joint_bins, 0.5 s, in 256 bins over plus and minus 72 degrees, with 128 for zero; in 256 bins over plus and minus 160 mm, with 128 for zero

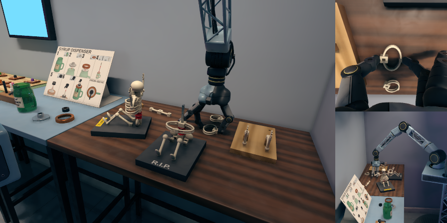R joints 24 55 25 89 -32 42 -87, 800 -89 23, 1 0 -100, -22 97 -1, 57, tips 0 -41 176, 30 121 161, 0 39 178, -30 122 159. Torso joints 569. Camera 135 -423 380, 70 60 -38, 66 -75 3

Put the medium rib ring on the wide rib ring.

130 122 130 132 130 131 127 67 128 136 125 128 118 136 128 118 124 128 119 133 128
